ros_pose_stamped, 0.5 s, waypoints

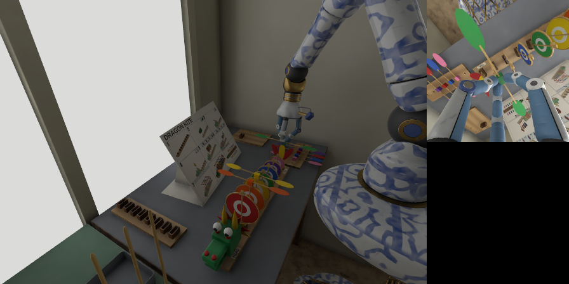R 385 -167 193, 1 13 -99, 87 50 7, 7, tips 0 -8 146, 17 10 147, -6 3 145. Base. Camera 186 618 592, 50 -73 -46, -84 -55 -4
pose: {position: {x: 0.3849, y: -0.1669, z: 0.1934}, orientation: {x: -0.499, y: -0.864, z: -0.056, w: 0.029}}
gripper: {position: 0.0072}
thumb: {thumb_x: 0.0000, thumb_y: -0.0081, thumb_z: 0.1456}
index: {index_x: 0.0171, index_y: 0.0102, index_z: 0.1465}
middle: {middle_x: -0.0063, middle_y: 0.0025, middle_z: 0.1453}
base: {forward: 0.0000, left: 0.0000, turn_left: 0.000}

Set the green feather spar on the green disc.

pose: {position: {x: 0.4018, y: -0.0494, z: 0.1928}, orientation: {x: -0.506, y: -0.860, z: -0.056, w: 0.036}}
gripper: {position: 0.0000}
thumb: {thumb_x: 0.0000, thumb_y: -0.0020, thumb_z: 0.1426}
index: {index_x: 0.0053, index_y: 0.0031, index_z: 0.1406}
middle: {middle_x: 0.0027, middle_y: 0.0005, middle_z: 0.1413}
base: {forward: -0.0008, left: -0.0004, turn_left: 0.000}
